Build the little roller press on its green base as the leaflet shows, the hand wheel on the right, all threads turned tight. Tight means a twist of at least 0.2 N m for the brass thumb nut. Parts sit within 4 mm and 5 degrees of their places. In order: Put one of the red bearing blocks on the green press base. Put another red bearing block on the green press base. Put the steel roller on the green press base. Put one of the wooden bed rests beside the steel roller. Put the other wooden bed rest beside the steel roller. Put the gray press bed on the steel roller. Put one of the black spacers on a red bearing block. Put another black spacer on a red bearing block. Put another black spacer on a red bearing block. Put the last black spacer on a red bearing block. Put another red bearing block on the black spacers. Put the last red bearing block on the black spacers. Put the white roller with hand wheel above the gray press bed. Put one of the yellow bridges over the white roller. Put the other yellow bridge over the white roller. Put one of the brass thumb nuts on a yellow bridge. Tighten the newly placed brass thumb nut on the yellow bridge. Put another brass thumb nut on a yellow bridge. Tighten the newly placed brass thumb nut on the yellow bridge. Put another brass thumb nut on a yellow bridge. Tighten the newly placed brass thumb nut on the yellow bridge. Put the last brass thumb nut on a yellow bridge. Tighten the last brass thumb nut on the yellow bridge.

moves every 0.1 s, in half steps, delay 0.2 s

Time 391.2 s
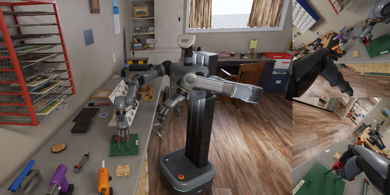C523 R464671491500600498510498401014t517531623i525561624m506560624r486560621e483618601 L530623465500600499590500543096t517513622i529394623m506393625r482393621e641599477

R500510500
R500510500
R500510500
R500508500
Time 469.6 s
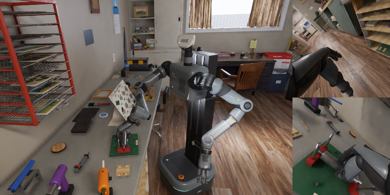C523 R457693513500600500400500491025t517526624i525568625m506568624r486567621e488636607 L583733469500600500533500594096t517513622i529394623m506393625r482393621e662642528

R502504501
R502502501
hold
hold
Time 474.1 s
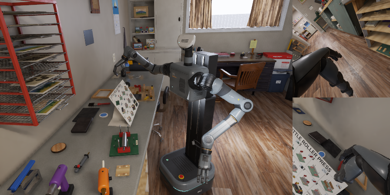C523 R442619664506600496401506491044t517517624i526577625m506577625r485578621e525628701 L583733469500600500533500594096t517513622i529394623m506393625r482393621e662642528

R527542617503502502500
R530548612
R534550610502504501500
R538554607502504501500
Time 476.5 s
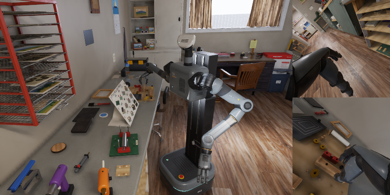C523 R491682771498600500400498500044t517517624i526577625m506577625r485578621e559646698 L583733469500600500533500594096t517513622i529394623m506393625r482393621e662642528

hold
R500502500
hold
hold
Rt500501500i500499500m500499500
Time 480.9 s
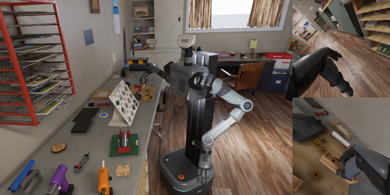C523 R490681769498600500400498500014t517532623i525562624m506562625r486561621e561647697 L583733469500600500533500594096t517513622i529394623m506393625r482393621e662642528

R488474485
R472448469
R456434450
R440434433499498502500
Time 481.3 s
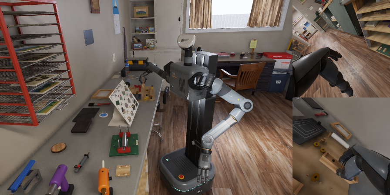C523 R487676766498600501400498500014t517532623i525562624m506562625r486561621e561647697 L583733469500600499533501594096t517513622i529394623m506393625r482393621e662642528

R430436422501498503500
R428440418501498503500
R427444413
R426446410500498504500
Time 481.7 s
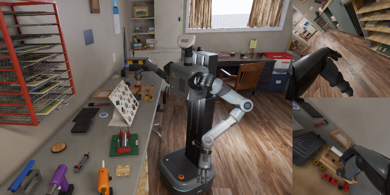C523 R471660748496600501400496499014t517532623i525562624m506562625r486561621e558648696 L583733469500600500533500594096t517513622i529394623m506393625r482393621e662642528

R425448407
R426452406501498503500
R426456406501498503500
R427458404500498504500
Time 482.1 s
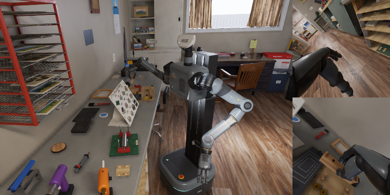C523 R454649727494600502400494498014t517532623i525562624m506562625r486561621e551649696 L583733469500600500533500594096t517513622i529394623m506393625r482393621e662642528

R429460401500498504500
R432462400500498504500
R433466398500496504500
R435468395e448478501
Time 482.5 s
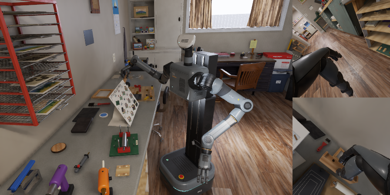C523 R438641706492600502400492496014t517532623i525562624m506561625r486561621e540647696 L583733469500600500533500594096t517513622i529394623m506393625r482393621e662642528

R436472393501498503500e446474500
R440474391501498503500
R444476388
R446478385501498503500
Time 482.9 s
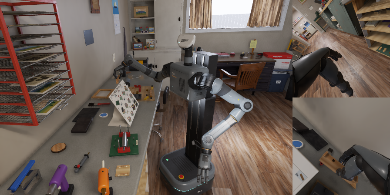C523 R426636685491600503401491495014t517532623i525562624m506561625r486561621e527641696 L583733469500600500533500594096t517513622i529394623m506393625r482393621e662642528

R452482384
R454484383498498503500
R458486381
R465490378499496502500
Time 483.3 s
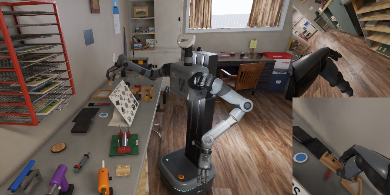C523 R414632660490599503401490494014t517532623i525562624m506561625r486561621e513634692 L583733469500600500533500594096t517513622i529394623m506393625r482393621e662642528

R471492375
R476494375
R481498374498498499500
R488502371
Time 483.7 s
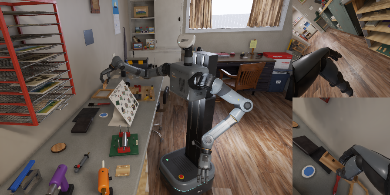C523 R407630633489599503401490493014t517532623i525562624m506561625r486561621e498629683 L583733469500600499533500594096t517513622i529394623m506393625r482393621e662642528

R495504370498498499500
R502504370498496499500
R510506372
R516510374498498499500
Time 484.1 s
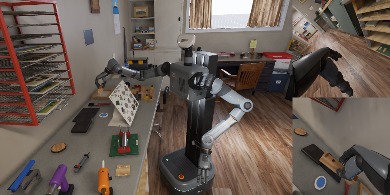C523 R405631601491600502401491491014t517532623i525562624m506561625r486561621e486629666 L583733469500600500533500594096t517513622i529394623m506393625r482393621e662642528

R522512375499498497500e474498421
R528514377499498497500e479498419
R535518378e486502419
R538520380498498499500e492502418
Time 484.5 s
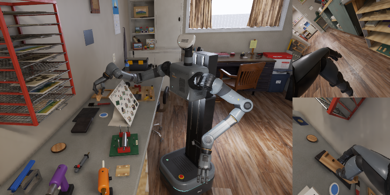C523 R409634577493600502401493490014t517532623i525562624m506561625r486561621e480629647 L583733469500600500533500594096t517513622i529394623m506393625r482393621e662642528

R543522383498498496500e498502419
R548524387498498496500e502500419
R552528389499498497500e509502421
R555532391499498497500e513502421
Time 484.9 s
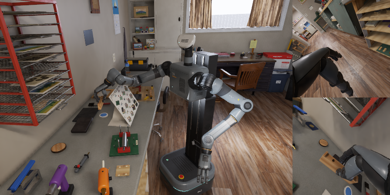C523 R418639551495600501401496490014t517532623i525562624m506561625r486561621e479629629 L583733469500600500533500594096t517513622i529394623m506393625r482393621e662642528

R559538396t503529488m500489495e519504427
R562542399498498499500e524506430
R561552404497498498500e529510433
R558566413e531514442
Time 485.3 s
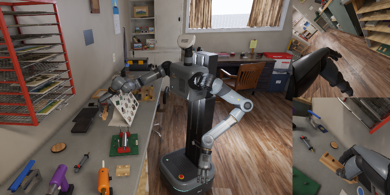C523 R430647527497600501401497488014t517531623i525562624m506561624r486561621e482629612 L583733469500600500533500594096t517513622i529394623m506393625r482393621e662642528

R546586437498498499500
R532604459
R516604482
R505592496
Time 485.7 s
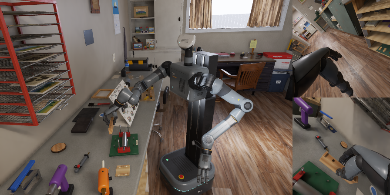C523 R441669511498600500401498487014t517531623i525562624m506561624r486561621e489634602 L583733469500600500533500594096t517513622i529394623m506393625r482393621e662642528

R500576500
R499558502
R502532501
hold
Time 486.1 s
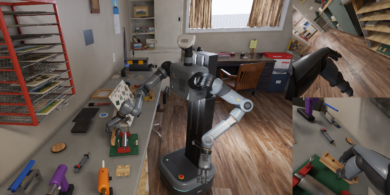C523 R441683511498600500401498488014t517531623i525562624m506561624r486561621e493640602 L583733469500600500533500594096t517513622i529394623m506393625r482393621e662642528

hold
R499498502
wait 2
R500500500501500498500
R501502503500500496500
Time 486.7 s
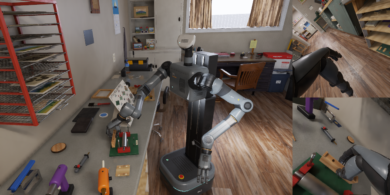C523 R441685511498600500401498488014t517531623i525562624m506561624r486561621e493641602 L583733469500600500533500594096t517513622i529394623m506393625r482393621e662642528

R502504501500500496500
R499508502
R500508500
R500508500
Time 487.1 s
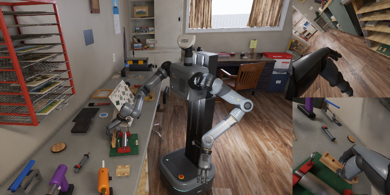C523 R441686511501600500401501488014t517531623i525562624m506561624r486561621e493641601 L583733469500600500533500594096t517513622i529394623m506393625r482393621e662642528

R500506500e497496501
R499506502
R499506502
R502508501
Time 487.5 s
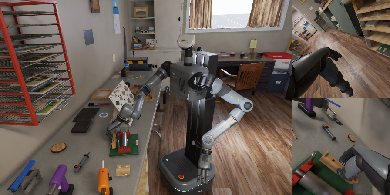C523 R441687511501600500401501488014t517531623i525562624m506561624r486561621e493640601 L583733469500600500533500594096t517513622i529394623m506393625r482393621e662642528

R502510501
R500510500
R500510500
R500510500
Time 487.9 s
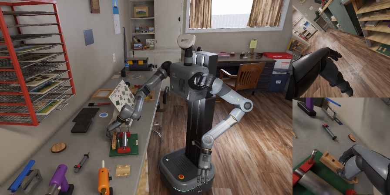C523 R441690511501600500401501488014t517531623i525562624m506561624r486561621e494641601 L583733469500600500533500594096t517513622i529394623m506393625r482393621e662642528

R500510500
R500510500
R500508500
hold
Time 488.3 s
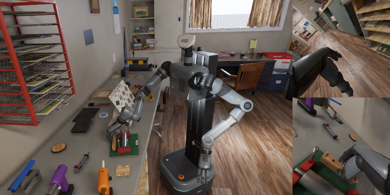C523 R441692511501600500401501488014t517531623i525562624m506561624r486561621e494642601 L583733469500600500533500594096t517513622i529394623m506393625r482393621e662642528

hold
R500504500t501516495i499491497m500494497r500498500
R500504500500502500500t500501500i500499500m500499500r500500501
R499504502500500500500t500499500i500501500m500501500r500501500
Rt500499500i500502500m500502500r500502499
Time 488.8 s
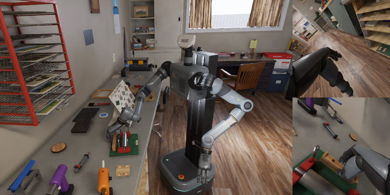C523 R441692511500600500401500488014t517531623i525562624m506561624r486561621e495642601 L583733469500600500533500594096t517513622i529394623m506393625r482393621e662642528

Rt500499500i500502500m500502500r500503499
R500500500t500498500i500503500m500503500r500503500
Rt500491499i501508500m500508500r499509500
R500494500t500492499m500508500
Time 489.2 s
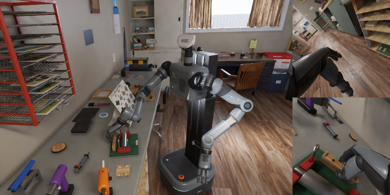C523 R441693511501600500401501488020t517528624i525565624m506564624r486564620e495642601 L583733469500600500533500594096t517513622i529394623m506393625r482393621e662642528

R500468500t500495500i500504500
R498436503i500501500r500503501
R496408510
R495390520502500501500t500501500e471470517
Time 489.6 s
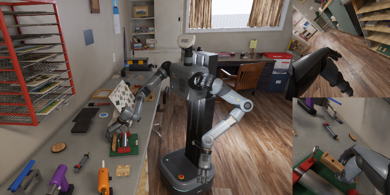C523 R441688511500600500401500488034t517521623i526572624m506572624r485571620e493640602 L583733469500600500533500594096t517513622i529394623m506393625r482393621e662642528

R490384536501500503500e466470529
R483386551500502504500e468474537
R479394565501502505500e469478547
R478402578501500505500e468482556
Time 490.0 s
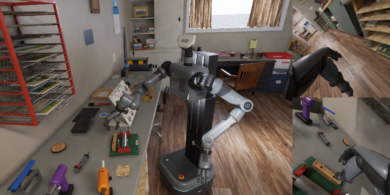C523 R439664517499600500401498488034t517521623i526572624m506572624r485573621e486635608 L583733469500600500533500594096t517513622i529394623m506393625r482393621e662642528

R477412591501500505500
R477420599500500507500
R476428605500500507500
R477436610500502507500
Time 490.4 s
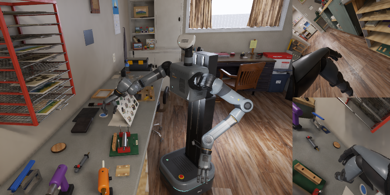C523 R434643535493600499401493488034t517521623i526572624m506572624r485573621e481632622 L583733469500600500533500594096t517513622i529394623m506393625r482393621e662642528

R478446616501502505500e493494587
R481452620501500505500
R484458622500500507500
R486464623500500507500
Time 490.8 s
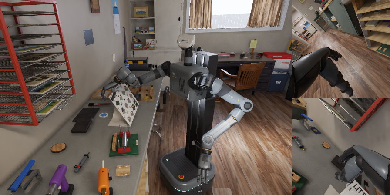C523 R430630560488599499401487489034t517521623i526572624m506572624r485573621e480632641 L583733469500600500533500594096t517513622i529394623m506393625r482393621e662642528

R489468625501502505500
R490474628500502504500
R495478628500500504500
R497482627501502503500
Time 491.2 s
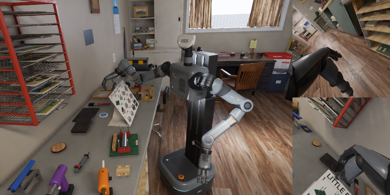C523 R428622587482598499402482489034t517521623i526572624m506572624r485573621e486633662 L583733469500600500533500594096t517513622i529394623m506393625r482393621e662642528

R499488628501502503500
R502492628501502503500
R508496629
R511500628502502501500
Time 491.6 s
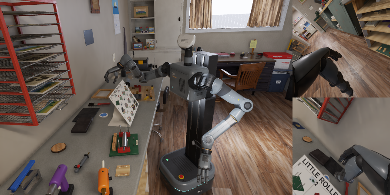C523 R427618615479598498403479489034t517521623i526572624m506572624r485573621e499637679 L583733469500600500533500594096t517513622i529394623m506393625r482393621e662642528

R513506628502504501500
R517510625
R522514626501504498500
R527518624500504496500
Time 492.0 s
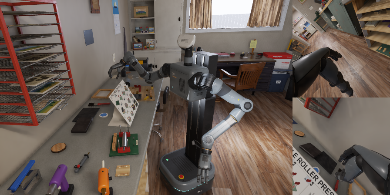C523 R431618643477597498403477491034t517521623i526572624m506572624r485573621e514644687 L583733469500600500533500594096t517513622i529394623m506393625r482393621e662642528

R533524623
R536528621500504496500
R541532617501504494500
R546538613501504494500
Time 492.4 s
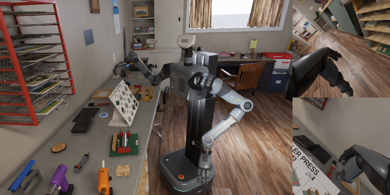C523 R438623670479598498403479492034t517521623i526572624m506572624r485573621e527652688 L583733469500600500533500594096t517513622i529394623m506393625r482393621e662642528

R551542608501504494500
R556544604501504491500
R562548599501504491500
R566554595501504491500
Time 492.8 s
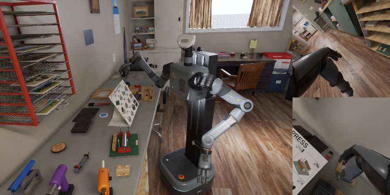C523 R451632698484599499401484495034t517521623i526572624m506572624r485573621e539656688 L583733469500600500533500594096t517513622i529394623m506393625r482393621e662642528

R572558586502504492500
R576562579502504492500
R582566573500504493500
R584570566500504493500
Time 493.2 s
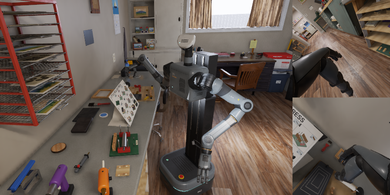C523 R465643715489599500401489497034t517521623i526572624m506572624r485573621e552660686 L583733469500600500533500594096t517513622i529394623m506393625r482393621e662642528

R588572556501504491500
R590574545501502491500
R592578537501502494500
R590578529500504496500
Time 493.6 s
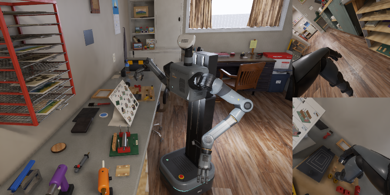C523 R484659728494600500400494500034t517521623i526572624m506572624r485573621e566663680 L583733469500600500533500594096t517513622i529394623m506393625r482393621e662642528

R580572518500504496500
R568566511
R551558505e522510464
R534546502
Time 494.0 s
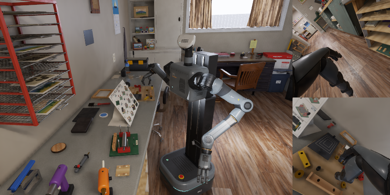C523 R503675734497600500400497502034t517521623i526572624m506572624r485573621e577665670 L583733469500600500533500594096t517513622i529394623m506393625r482393621e662642528

R516526500
hold
hold
hold
